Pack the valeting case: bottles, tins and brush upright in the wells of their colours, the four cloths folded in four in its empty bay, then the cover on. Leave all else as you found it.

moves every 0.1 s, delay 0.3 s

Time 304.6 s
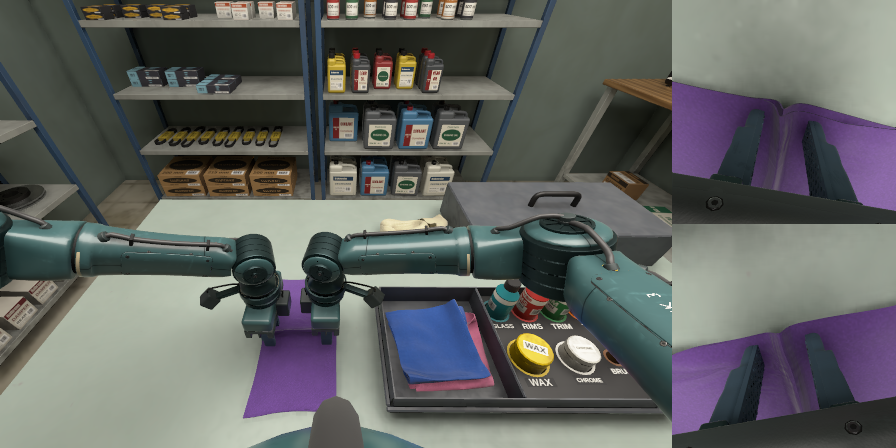C540 R497636327500600500501500400034e566560309 L469634326500600500499500600032e405551300 E500540

R501501500500501500497
L500502500500500500497
R500502500500500500500
hold
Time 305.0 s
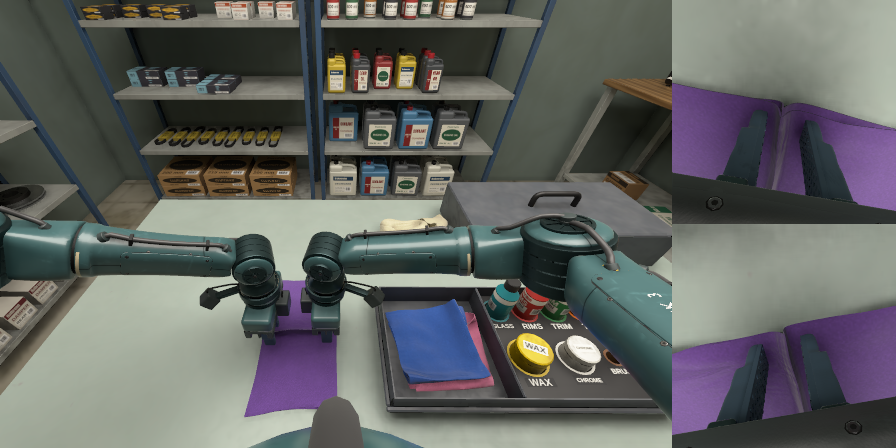C540 R497636327500600500501500400025e567560309 L469634326500600500500500600028e404551300 E500540

R500501500500500500493 L499502500499500500493
hold
R500502500500500500497 L499502500500500500497
hold
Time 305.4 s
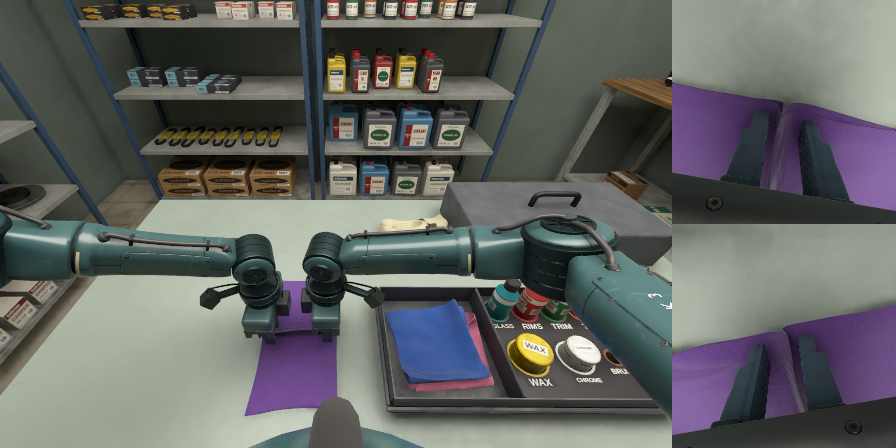C540 R497636327500600500500500400018e567560309 L469634326500600500500500600018e404551300 E500540

R500501500499500500494 L499503500500500500494
hold
R500502500500500500497 L499503500500500500497
hold
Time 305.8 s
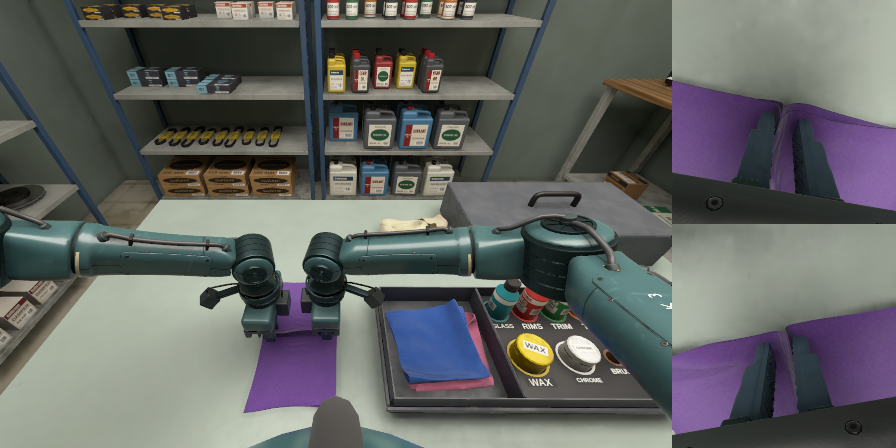C540 R497636327500600500500500400009e567561309 L469634326500600500500500600012e404551300 E500540

R500501501500500500497 L499503500499500501497
hold
L499502500500500500497
hold
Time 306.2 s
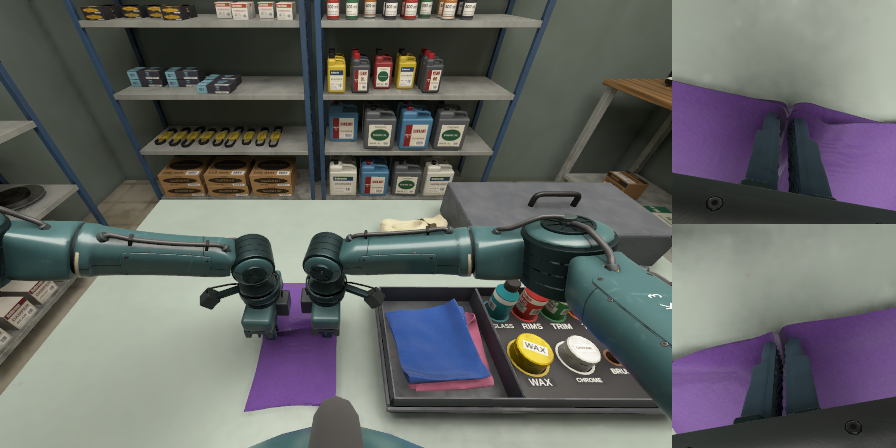C540 R497636327500600500500500400004e567561309 L469634326500600500500500600005e404551300 E500540

hold
R501501500500500500504 L499503500500499500504
hold
hold
hold
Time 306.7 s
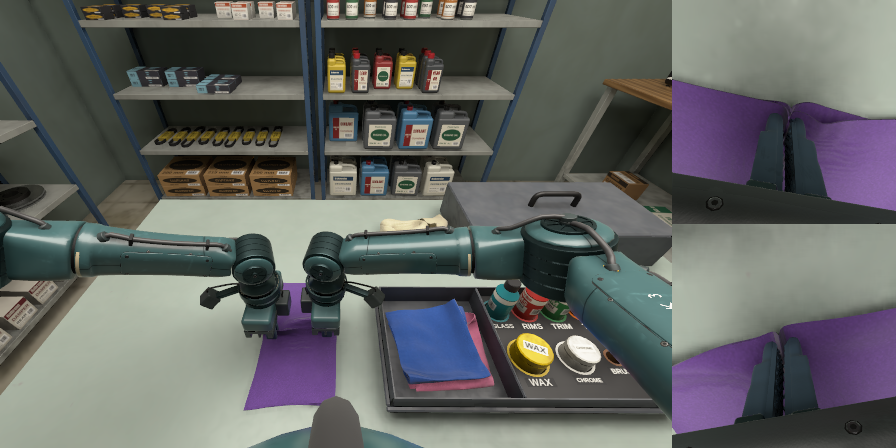C540 R497636327500600500500500400004e567561309 L469634326500600500500500600005e404551300 E500540

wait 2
R500495501 L499496500
R500487501 L499488500
R500479500 L499480501
R500474499 L500474500
R500472500500500499500 L500472500
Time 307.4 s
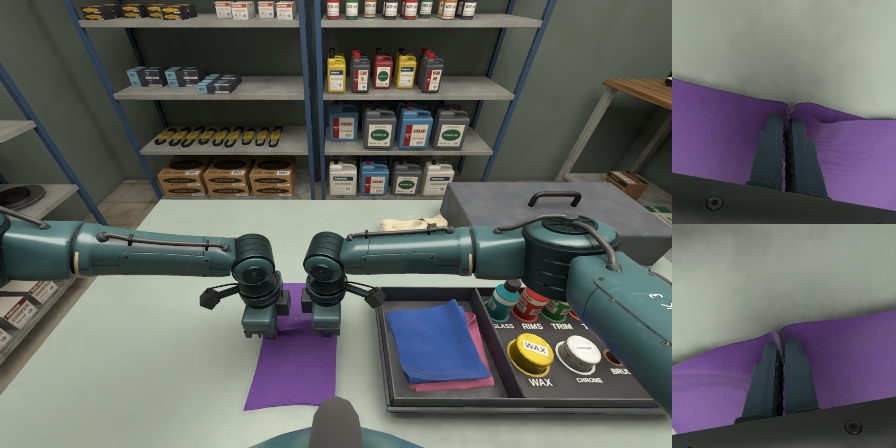C540 R497634327500600500500500400004e567559309 L469633326500600500499500600005e404550299 E500540

R500472500 L500472500
R500472500 L500472501
R500472500e503483502 L500472501e499483501
R500472500e502482502 L500472501499500501500
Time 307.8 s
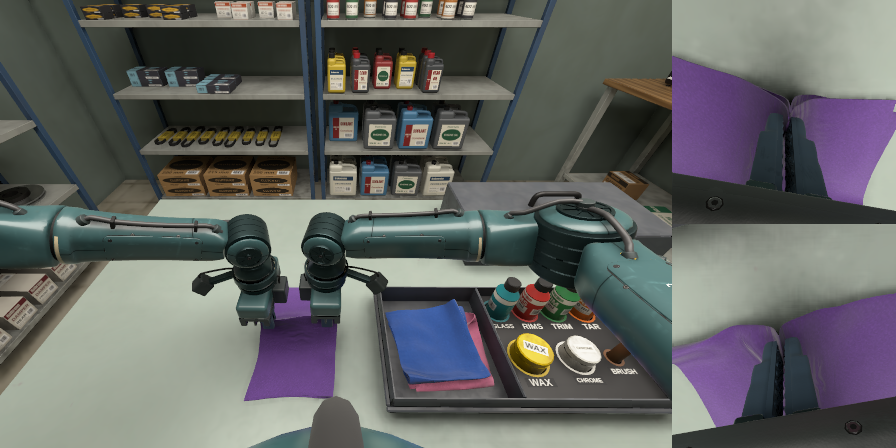C540 R497623327500600500500500400004e568554310 L469622326500600500499500600005e402544299 E500540

R500472500500499500500 L500472500
R500472500 L501472500
R500472500 L500472500
R500473500 L500473501
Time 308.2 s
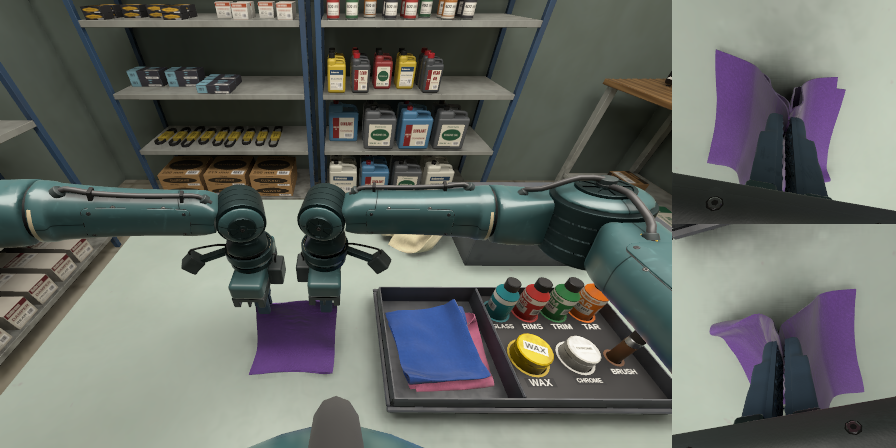C540 R497611327500600500500500400004e570547311 L469609326500600499499501600005e401538298 E500540

R499473499 L500473501
R500472500 L500473501
R500474500500500499500 L500474500
R500479500 L500479500
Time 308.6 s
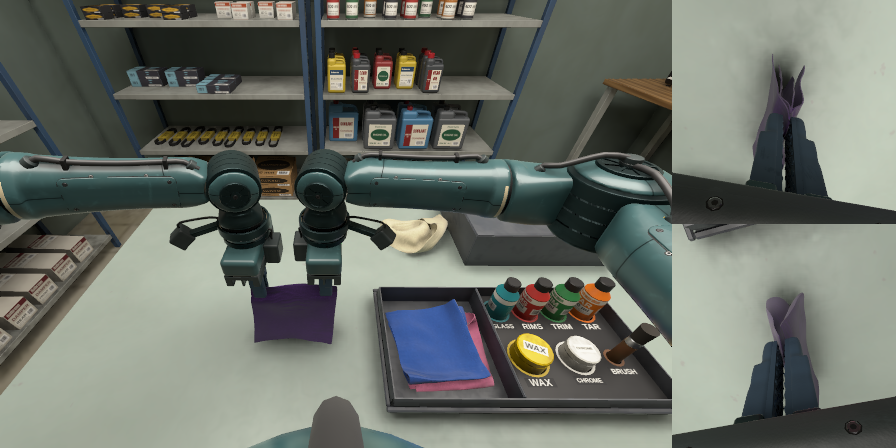C540 R497599327500600500501500400004e570541311 L469597326500600499500501600005e400532298 E500540

R500486500 L500486500
R500493500 L501493501
hold
L500500500
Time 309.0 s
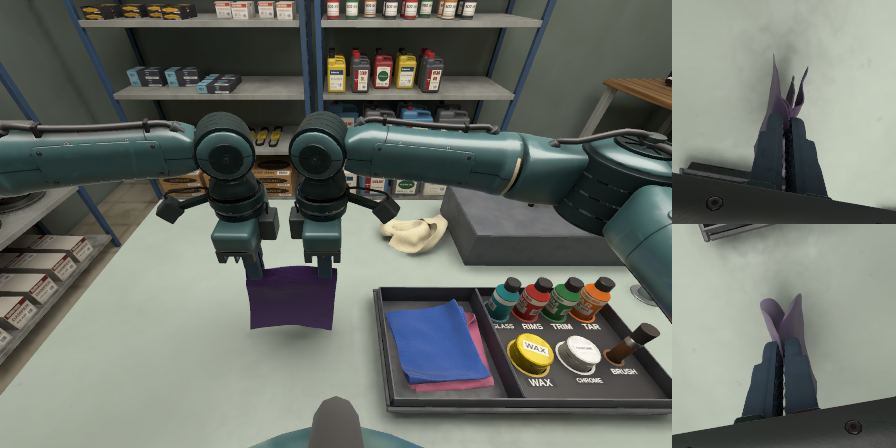C540 R497589327501600500501500400004e569537311 L469587326500600499500501600005e400529297 E500540

hold
hold
hold
hold
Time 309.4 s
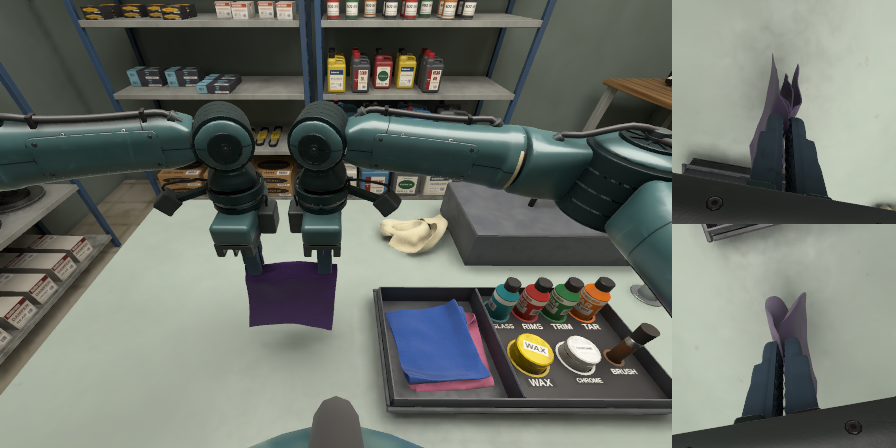C540 R497587327501600500501500400004e569536311 L469586326500600499500501600005e400528297 E500540

hold
hold
hold
hold
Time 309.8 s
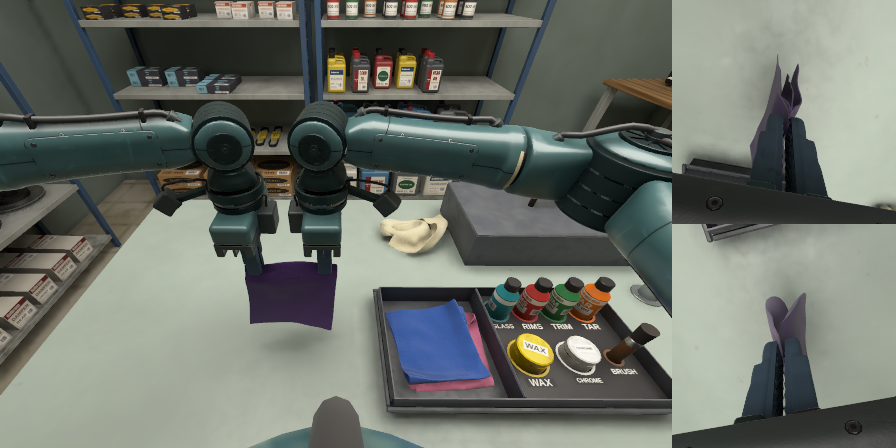C540 R497588327501600500501500400004e569536311 L469586326499600499500501600005e400528297 E500540

hold
hold
hold
hold
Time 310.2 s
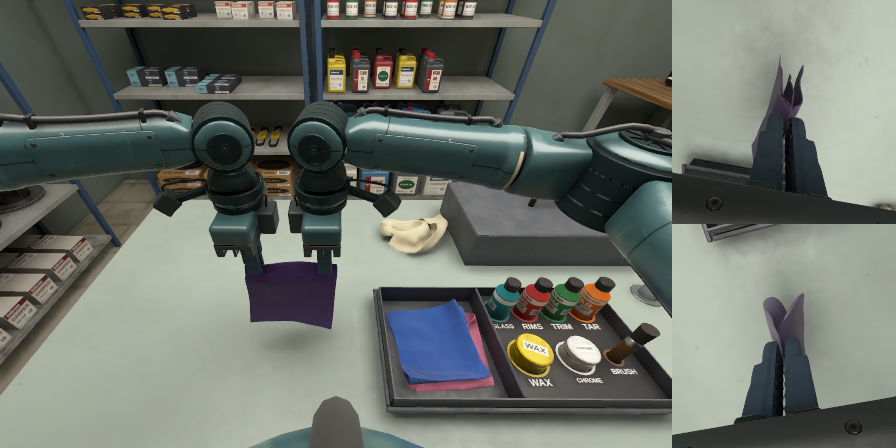C540 R497588327501600500501500400004e569536311 L469586326499600499500501600005e400528297 E500540

hold
hold
hold
hold
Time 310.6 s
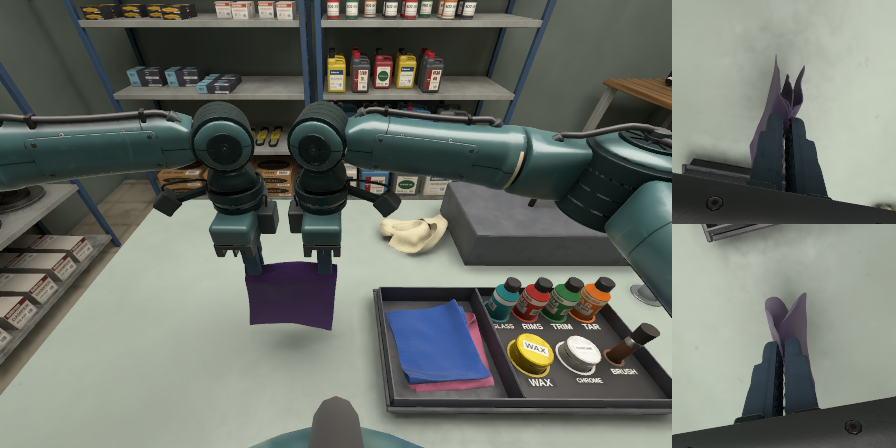C540 R497588327501600500501500400004e569536311 L469586326500600499500501600005e400529297 E500540

hold
hold
hold
hold
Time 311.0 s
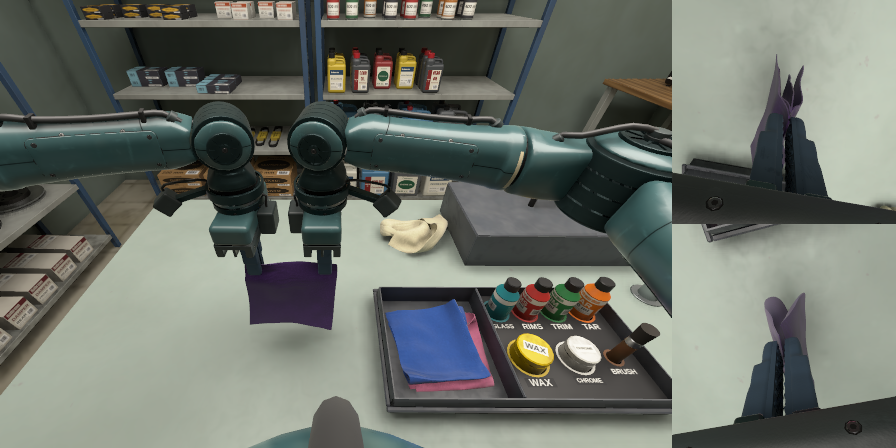C540 R497588327501600500501500400004e569536311 L469586326500600499500501600005e400529297 E500540

hold
hold
hold
hold
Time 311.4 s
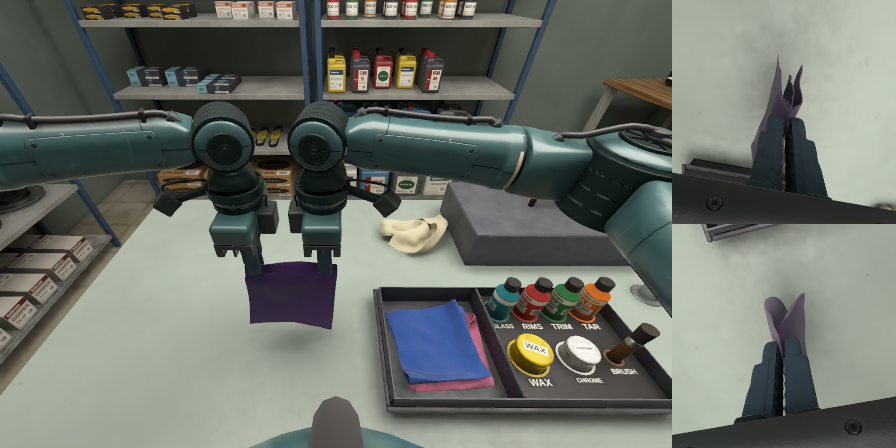C540 R497588327501600500501500400004e569536311 L469586326499600499500501600005e400529297 E500540

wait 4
R505499503501500500500 L505499503501500500500e506496503
R511499506502500500500 L512499506503500500500e511495506
R520499510504500501500e519495496 L520499511504500500500e517497510
R526498514505500501500 L527498514505500500500e523498513
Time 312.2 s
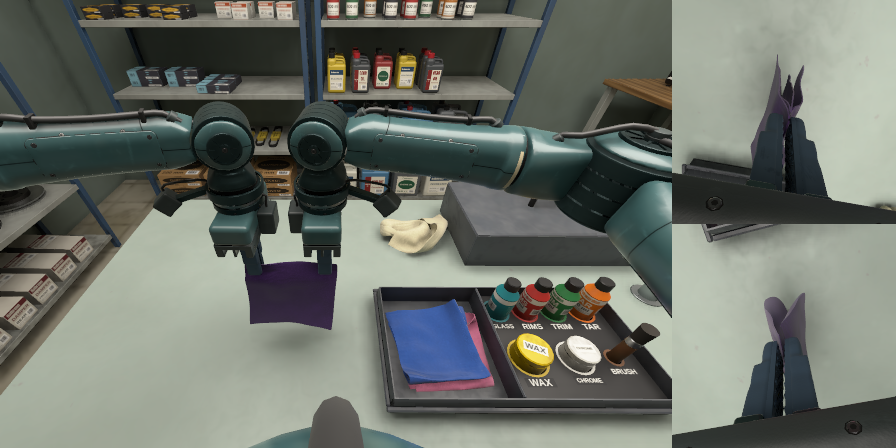C540 R497588327501600500501500400004e570536311 L469586326500600499500501600005e401528297 E500540

R532497517506500500500 L533497518506500500500e528496514
R537497519506500500500 L537497520507500500500e532496514
R539497520507501500500 L539497521508500499500e535496513
R540497520507501500500 L540497522508501499500
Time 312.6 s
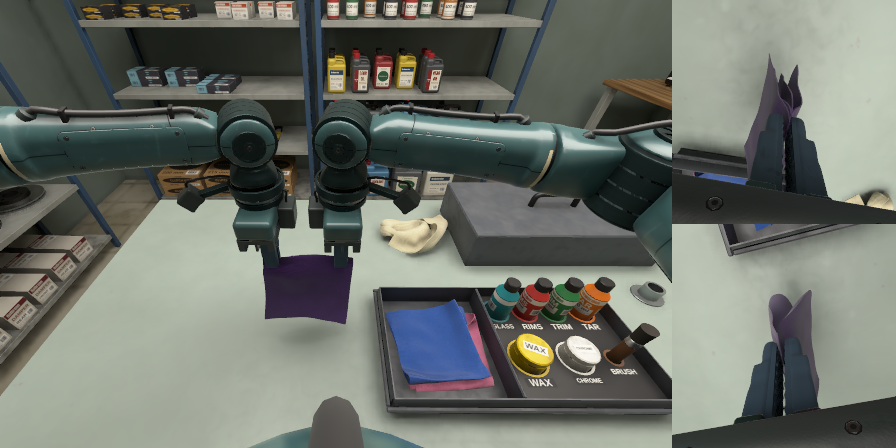C540 R506587332500600506501506400004e580535309 L479585331499600506499494600005e411527303 E500540

R540498520506500500500 L540498521507501500500
R540499519505500500500 L540499519505500500500
R540501519504500500500 L541500518504499500500
R540501518503500500500 L541501518504500499500
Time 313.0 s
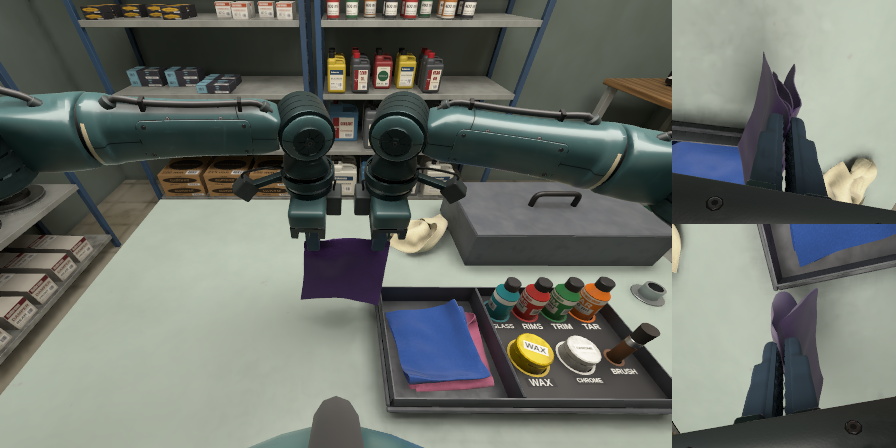C540 R523585341500599516500516401004e594535303 L495584341500599516500484599005e427525308 E500540

R541501518503500499500e523500484 L541502518e543501501
R541501518503500499500e522499483 L540501518503500500500
R541502518503500500500 L540500518504500500500
R539504517503500500500 L539503517504500500500
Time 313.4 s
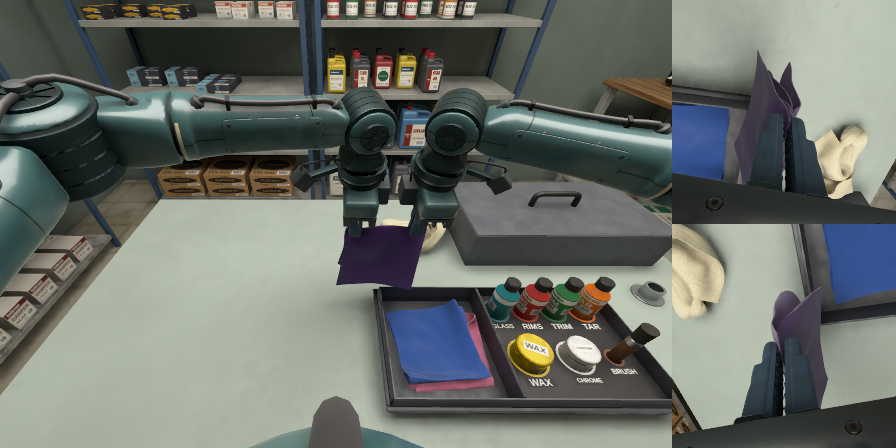C540 R540586349499598521501521402004e605536296 L513584349500598521499479598005e446527310 E500540

R533509514 L533509514503500500500
R525515509502501500500 L526515509
R516521501 L516521502
R509523494 L509524494501501500500
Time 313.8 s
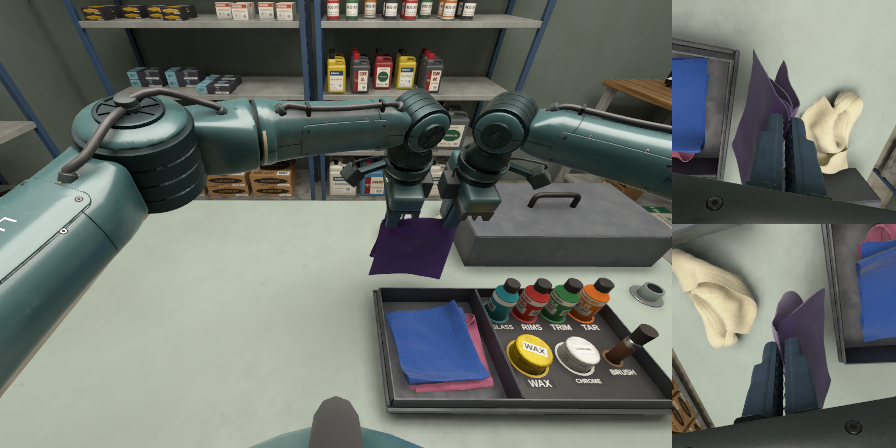C540 R557588356500597525501525403004e612538290 L530586356499597525499475597005e466531308 E500540

R504519485 L504519485
R501512478 L501512478
R500509475 L500510475
R500511477 L500511476e491498502
